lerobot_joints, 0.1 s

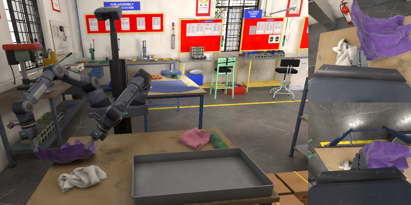R joints 16 57 -4 50 -6 62 72, 645 -371 133, 12 14 -98, -99 0 -12, 2. L joints -8 75 17 52 6 45 -97, 644 -115 130, 9 -66 -74, -96 14 -24, 2. Torso joints 579. Base. Camera 1581 164 665, -95 7 -32, 9 100 -3
{"right_j1.pos": 16.0, "right_j2.pos": 57.1, "right_j3.pos": -4.4, "right_j4.pos": 50.1, "right_j5.pos": -6.2, "right_j6.pos": 62.2, "right_j7.pos": 72.5, "right_grip.pos": 2, "left_j1.pos": -7.7, "left_j2.pos": 74.9, "left_j3.pos": 16.6, "left_j4.pos": 51.5, "left_j5.pos": 6.0, "left_j6.pos": 44.6, "left_j7.pos": -97.4, "left_grip.pos": 2, "t1.pos": 578.7, "forward.pos": 0.0, "left.pos": 0.0, "turn_left.pos": 0.0}

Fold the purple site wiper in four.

{"right_j1.pos": 16.8, "right_j2.pos": 59.5, "right_j3.pos": -3.7, "right_j4.pos": 47.8, "right_j5.pos": -5.6, "right_j6.pos": 60.2, "right_j7.pos": 71.6, "right_grip.pos": 0, "left_j1.pos": -7.4, "left_j2.pos": 77.6, "left_j3.pos": 17.0, "left_j4.pos": 48.0, "left_j5.pos": 5.5, "left_j6.pos": 44.2, "left_j7.pos": -99.4, "left_grip.pos": 0, "t1.pos": 578.7, "forward.pos": 0.0, "left.pos": 0.1, "turn_left.pos": 0.0}
